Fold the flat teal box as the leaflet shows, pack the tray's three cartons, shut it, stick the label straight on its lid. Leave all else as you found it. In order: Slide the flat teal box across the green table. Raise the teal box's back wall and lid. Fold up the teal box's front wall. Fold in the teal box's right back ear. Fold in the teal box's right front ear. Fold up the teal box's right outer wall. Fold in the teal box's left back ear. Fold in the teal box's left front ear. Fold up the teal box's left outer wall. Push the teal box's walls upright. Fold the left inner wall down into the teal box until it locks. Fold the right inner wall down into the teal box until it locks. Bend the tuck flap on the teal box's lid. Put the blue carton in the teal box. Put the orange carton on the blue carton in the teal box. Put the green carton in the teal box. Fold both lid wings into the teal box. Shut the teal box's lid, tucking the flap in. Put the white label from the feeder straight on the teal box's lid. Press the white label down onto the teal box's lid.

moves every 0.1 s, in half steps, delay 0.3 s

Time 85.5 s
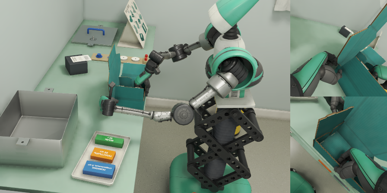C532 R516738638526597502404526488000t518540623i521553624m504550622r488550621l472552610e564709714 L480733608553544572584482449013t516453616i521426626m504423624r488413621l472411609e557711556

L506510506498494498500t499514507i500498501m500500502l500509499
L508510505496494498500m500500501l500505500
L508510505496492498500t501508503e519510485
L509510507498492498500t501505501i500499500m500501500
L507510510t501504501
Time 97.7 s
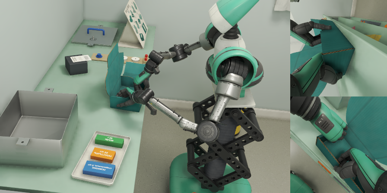C532 R514738638524597501404524488000t520541623i521555624m504551623r488549621l472552610e564709714 L485741614423563510486499401005t512465623i521445625m504444625r487444622l473445609e585724542

R494504498
hold
R494502498500500500500
hold
hold
hold
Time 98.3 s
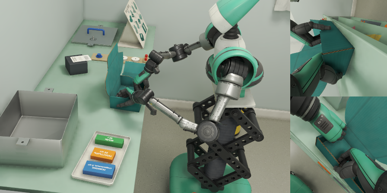C532 R514738638523597501403523488000t520541623i521555624m504551623r488549621l472552610e564708714 L484741614423563511486499401005t513465623i521445625m504445625r487445622l473446609e585724542

Rt500519492i499489496m500496498 L490530495t504482494i499511496m500505498r501503499
R496504498502500496500t500499500i500499500m500499500 L490528495t506471487i499516492m500509496r501505498l500502500
R506504500503498490500i500501500m500501500r500501500l500501500 L490526495t506470486i499517492
R514502501503498490500t500499500i500501500m500502500r500502500l500502500 L490524495t506469485i498518492m500510496
R514492501t500498500i500500499m500502499r500503500l500503500 Ll500503499
R508478503t500497500i500499499m500500499r500504500l500504500
R505466514500496502500t498490500i499504498m500508499r500511500l500510500 Lt506469485
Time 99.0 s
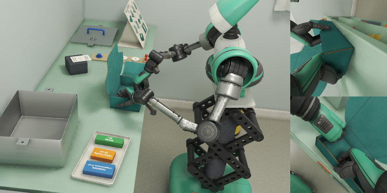C532 R514737638526597502404526488001t520540623i522559626m504553624r488550621l472552610e563708713 L484741614422562511486499401003t514465623i526447625m504446625r487446622l473446610e585724542

R502458528499492508500t497485501i499510498m501513499r500515500l500515500
R499442546497486516500t496481501i499517498m501519499r500518500l500518500
R497428560496482522500t497480501i499520500m500520501r500518501l500520500
R495422567494480525500i500511501r500513501l500516500
R495428567494480525500t499492500i500503501m500507501r500511500l501510499
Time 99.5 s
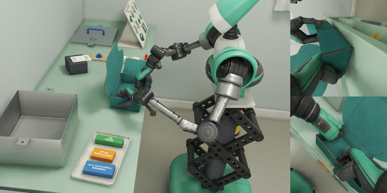C532 R517729642522598503404522484025t518528624i521570624m504567624r488564621l472566610e565705719 L484741613422562512485500401003t513464623i517446625m503446625r487447621l473449609e585723541

R497446562496478524500
R499466560496474522500t500498500
R498484558494470521500
R500496554493470519500
R500502552495470518500e583466566
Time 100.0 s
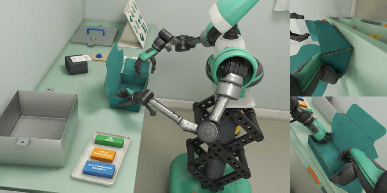C532 R516711659498600500406498465057t515511624i521584625m504583625r488583622l472585609e576699738 L484741613422562512484500401003t513464623i517446625m503446625r487447621l473449609e585723541

R500506552495470518500
R500506552495468518500
R498506550495468518500
R494506549493470519500
R490506549493470519500
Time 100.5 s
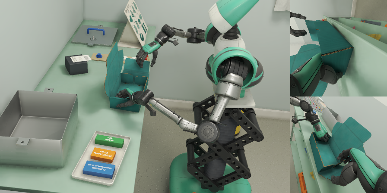C532 R517710673481598492422480441058t515510624i521583625m504583625r488584622l473586609e598690755 L484741613422562512485500401003t513464623i517446625m503446625r487447621l473449609e585723541

R488504549495468518500
R488504547495468518500
R487504545493470519500
R488506547493470519500
R486508549493468519500
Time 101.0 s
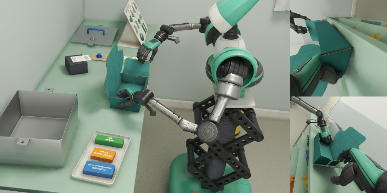C532 R516710686468593481446465423058t515510624i521583625m504583625r488584622l473586609e612675761 L484741613422562512485499401003t513464623i517446625m503446625r487447621l473449609e585723541

R486514551491468519500
R482534560483472513500
R481552564478476506500e483580481
R482558554480484500500
R485548537484490495500
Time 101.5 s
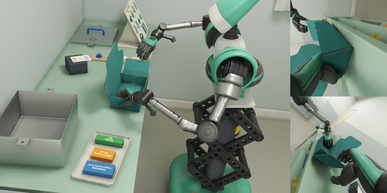C532 R513712699460584465476453415058t515510624i521583625m504583625r488584622l473586609e614679761 L484741613422562512485499401003t513464623i517446625m503446625r487447621l473449609e585723541

R491530519
R494512504
hold
hold
hold
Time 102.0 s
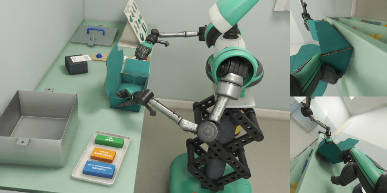C532 R511722709464578449484441421058t515510624i521583625m504583625r488584622l473586609e610691757 L484741613422562512485499401003t513464623i517446625m503446625r487447621l473449609e585723542

hold
R492502499
R490504499
hold
hold
hold
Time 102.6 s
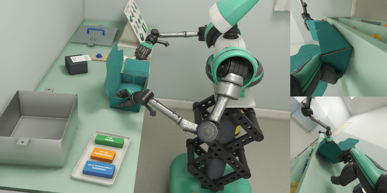C532 R510722709465579449484441420058t515510624i521583625m504583625r488584622l473586609e610692757 L484741613422562512485499401003t513464623i517446625m503446625r487447621l473449609e585723542

L492522499497500510500
R494502496 L492522501493500511500
R489510489498498498500 L492524503491500511500
R484520477496496498500 L492524503491500511500
R479532461494496496500 L492524501489500509500
R474536450492494497500 L492524501491500511500
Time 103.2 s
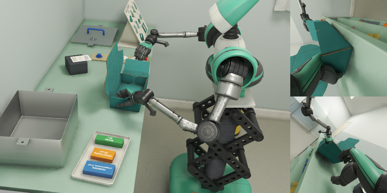C532 R510723708465579449484441421058t515510624i521583625m504583625r488584622l473586609e609693756 L484741614422561510484495401003t513464623i517446625m503446625r487447621l473449609e584723542

R476520446492496499500 L492522501495500510500
R480496443494498500500e477518486
R483480439492500501500e483508491
R485476433490500501500 L492522497
R485478433490500501500
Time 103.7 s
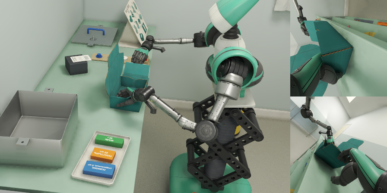C532 R505728697468575443486436424058t515510624i521583625m504584625r488584622l473586609e602701751 L484741614421561504485487402003t513465623i517446625m503446625r487447621l473449609e583723543

R485484435492500503500
R486492443494502502500
R488500449496502502500
R488510453500502500500
R489518455504500500500
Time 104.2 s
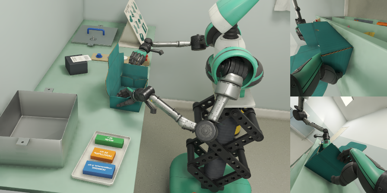C532 R502722680467570437488431429058t515510624i521583625m504583625r488584622l473586609e598705747 L484741614421561504485487402003t513464623i517446625m503446625r487447621l473449609e583723543

R489526463512500499500i500503500e482498495
R491530467516500497500
R492528477518500497500i500504500
R493522485516500497500
hold
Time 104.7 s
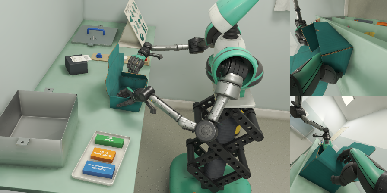C532 R500726669467573441487434426057t515510624i521582625m504583625r488584622l473586609e594707744 L484741614421561505485487402003t513465623i517446625m503446625r487447621l473449609e583723543

R496506496
R496504498502500500500i501500501
hold
hold
R496508498506500498500t500503500i500498500m500498500r500497500l500496500
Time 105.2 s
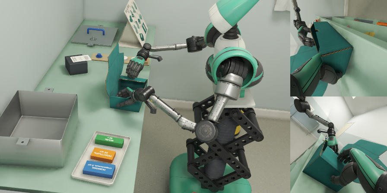C532 R500729667468578447486440421059t515510624i521585625m504583625r488584622l473586609e592706744 L484741614421561505485487402003t513465623i517446625m503446625r487447621l473449609e583723543

R496512496512502497500t500505500i500497499m500495500r500495500l500494500
R494514494518502497500t500505500r500495500l500494500
R493514492524502496500t500505500i500495500m500496500r500495500l500494500
R493516490526502496500t500504500i500495500m500495500r500495500l500494500
R493516490528500496500t500504500i500500501m500501500r500495500l500494500
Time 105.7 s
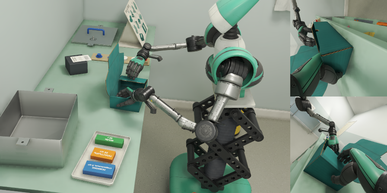C532 R500731666468581452485445418055t515513624i521584625m504581625r488580622l473581609e591704745 L484741614421561505485487402003t513464623i517446625m503446625r487447621l473449609e583723543

R491518491528500496500t500506499i500497500m500499500r500499500l500501500
R491516491528500496500
R493518492528500496500t500506499i500495499m500498500r500501500
R494518494528500496500i500497500r500499500e473480494
R494520496528500496500t501506500i500497500m500498500r500498500l500499500
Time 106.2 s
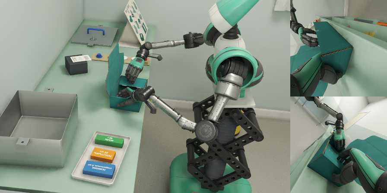C532 R499734665470592473483467407047t515517624i521581625m504579625r488575622l472575609e585699745 L484741614421561504485487402003t513465623i517446625m503446625r487447621l473449609e583723543

R494520498528500496500t501506500i500497500m500498500l500498500
R494520498530500494500m500498500r500498500
R494518500530498494500t500505500i500496500m500498500r500498500l500498500
R492518501528498494500m500498500r500498500l500498500
R494518502525500492500t500505499i500496500m500498500r500498500l500498500
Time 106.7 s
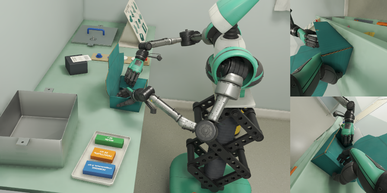C532 R499738666473596496482491402040t515521624i521577625m504576625r488573622l472576609e578695742 L484741614421561504485487402003t513465623i517446625m503446625r487447621l473449609e583723543

R496512504512500495500t500505499i500495500m500497500r500498500l500497500
R496506506498500500500r500498500
R496504506492500501500t500505500i500495500m500497500r500498500l500498500
R496502502492500501500t500504500m500497500r500498500l500498500
R496502502490500501500t500505500i500494499m500496500r500498500l500498500
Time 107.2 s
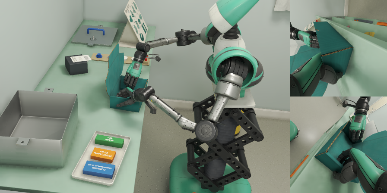C532 R499741667478597514483510402032t515526623i521574625m504572625r488570622l472572609e573694740 L484741614421561505485488402003t513464623i517446625m503446625r487447621l473449609e583723543

R496502502490500501500t501507498i500492498m500496499r500497500l500497500
R496502502490500501500t501508498i500492498m500495499r500497500l500497500
R496502502490500501500t501509498i500493499
R496500502490500501500t501509498m500496499
R498500502492500501500t501511497i500493499m500496499r500498500l500499500
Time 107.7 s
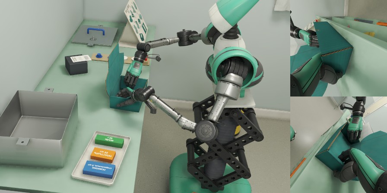C532 R499741668477597506483502402024t515530623i521569625m504569625r488567622l472569609e576695741 L484741614421561505485487402003t513465623i517446625m503446625r487447621l473449609e583723543

Rt501512497i500491498m500495499r500497499l500498500
R496502500498500500500t501513497i499490498m500494499
Rt501514496m500494498r500496499
Rt501516495i499490497m500494498r500497499l500498500
Rt502517494i500489497m500493498
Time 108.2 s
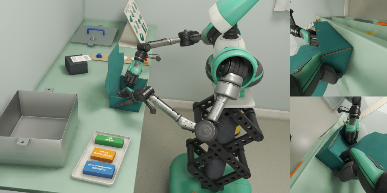C532 R499741668475597499483495402021t515531623i521568625m504567625r488565622l472566609e578696743 L484741614421561505485487402003t513465623i517446625m503446625r487447621l473449609e583723543

Rt502518494i500488497
R498502498t502519494m500493498
R500502498t502520493i500487497
Rt503522492i499487496m500492497
Rt503524491i499486496m500491497l501499500
Rt503525491i499485495
Rt503526490m501491497r500497499
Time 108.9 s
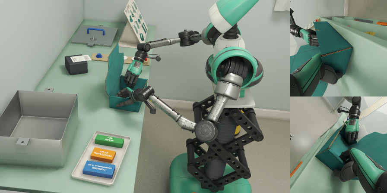C532 R499741668475597499483495402019t515532624i521567625m504566625r487564621l472564609e578696743 L484741614421561505485487402003t513465623i517446625m503446625r487447621l473449609e583723543

Ri500484495
Rt504527489m501491496
Rt504528488i500484495m500490496
Rt504529487
Rt504529487i500484494
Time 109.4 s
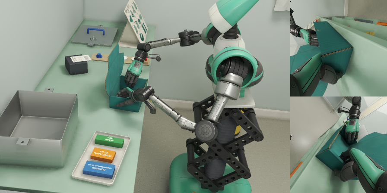C532 R499741668475597499483495402018t515532624i521566625m504565625r487563621l473563609e578696743 L484741614421561505485487402003t513465623i517446625m503446625r487447621l473449609e583723543

Rt504529487r501498500
Rt504530486i499484494m501491496r501498500l500498500
Rt504531486m501492497r500498500
Rt504531485i499486495m501492497r500498500
Rt505530485i500487495m500493498r500498500l500498500
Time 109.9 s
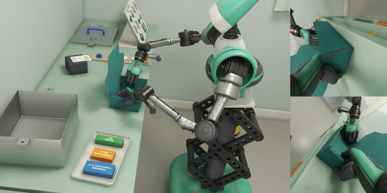C532 R499741669475597499483495402009t515536622i521560624m504561623r488561620l473563609e579696743 L484741614421561505485487402003t513465623i517446625m503446625r487447621l473449609e583723543

Rt505531484r500497499
R497500490498500500500t505532483i499486494l500499500
R497498492494500502500t505533482m500493497r500497499
R498498494490500503500t506534481i498486494
R498498496486500503500t506535480i499485493m500492496
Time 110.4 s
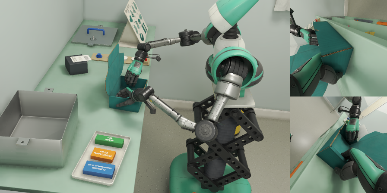C532 R499741669475597499482495402004t515539622i522557623m504557623r488558620l473560609e579696743 L484741614420560504485487402003t513465623i517446625m503447625r487447621l473449609e583723543

R496498498484500503500l500498500
R496498500482500505500r500496499
R496498502484502505500
R496498502486502503500m501491496r501495498
R494498502488502503500t507534481r501494498l501496499
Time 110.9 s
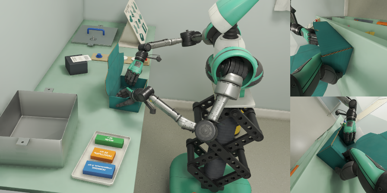C532 R499741669472595489483484403003t514539622i520557623m503558624r487559621l472561610e583697745 L484741614421561505485487402003t513465623i517446625m503447625r487447621l473449609e583723543

hold
hold
R492500501502504506500
R490500501505504514500t505527487i500488495m501492496l500494498 Lt505474489i503515494m502507497
R488500503510504523500t504519492i500492497m501494497r500494498 Lt504478491i503513495m502506497r501502499
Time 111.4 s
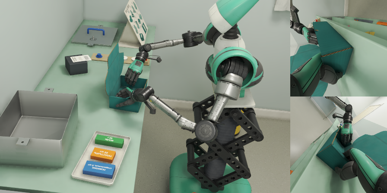C532 R499741670471594482484477404003t515540622i521558624m504559624r488560622l472563610e585698745 L484741614421561505485488402003t513465623i517446625m503447625r487447621l473449609e583723543

R486500503514506529500t503514495i500495498m500495498 Lt504481493i503511496m501505498
R482500505516508531500t502511496i499496499m500496498 Lt503483494i501510496r500501500
R482500505517508533500t501509497i499498499m500497498l502495499 Lt502484495i500509497m500504499
R482500505517506535500t500508498i499499500r501494498 Lt502485496i499508497l500499500
R483502507517506535500t499506499i500499500m500497499 Lm500503499
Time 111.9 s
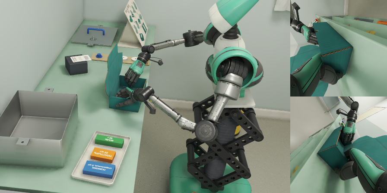C532 R496740670454588493485485402005t516539622i521558624m504559624r487560622l472563610e586697747 L483741614420560504486488402004t515466624i521446625m504447625r488448621l473449609e583723543

R481502509517506533500i500499500m500498499l501496499e510506503 Lt502486495
R481504509517506533500m500497499e512512499 Lt502486495i500507497
R481506509516506531500i500498500m500496499e514520495
R483510509514506527500r501494497l499497499 Lt502486496l500499500
R487514509508506519500t499506498i500497499 L502528500m501502499
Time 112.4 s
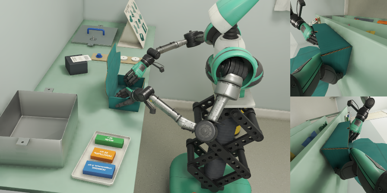C532 R492740670431572508485496401006t516539623i521559624m504560624r487561622l474562609e589699747 L483741614420560503486487402005t514467624i521447625m504448625r488449621l473448609e583724543

R490518507503504512500i500496498m500495498 L502532498t502486496
R491526509503502508500r500496498l499499500 L502536498i499506498
R491532509t498506498i500497499 L500538498l500499500
R491536509505502508500t500509497i500496499m500497499r500499500l499500500 L500538498
R491536511 L500538498
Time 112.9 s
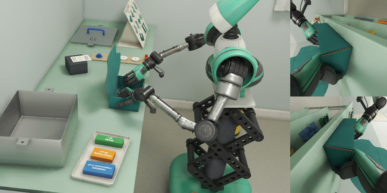C532 R491741671423562513483499402006t516539623i521559624m504560625r488560621l473560609e591702746 L483741614420560502487487402005t514468624i521447625m505448625r488449621l473447609e583724544

R491536511
hold
hold
R493526509t502516494i499493498m500495499r500497499l500499500 L498528498500506506500t504479493i500509496m500503498r500501500
R492514507502500506500t503523490i499489496m500493497 L496516498500504506500t505472489i500513494m500505497r500502499
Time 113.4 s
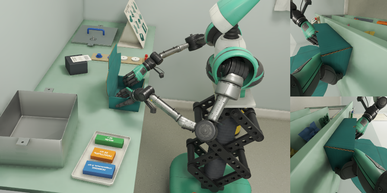C532 R491741671423562513482499402006t515539623i521559624m504560625r488561622l472561609e591703746 L483742614421561502487487402005t513468624i520447625m505448625r488449621l473447609e583724544

R486498505500500504500i499488496m500492497r500496499 L492498501502502506500t505472489
R478482504500498504500t503523490 L484482501502500504500
R450480504500496504500 L458480503502498502500i498514494m500506497
R430488505t504523489 L436488505500498502500i497515493
R418498506498496502500 L424498506500496502500
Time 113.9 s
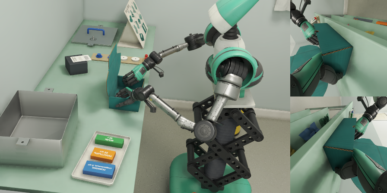C532 R489740671424563513483499401004t515539623i520558625m504560625r488560622l473561609e589702746 L482740614421561501488486402004t514466624i523446625m504447625r487449620l473447609e581724544

R420504504498494502500 L424502506500496502500
R436510503 L442510504500496502500
R460518503 L464518503
R482518501 L484518503
R494514500 L494514502
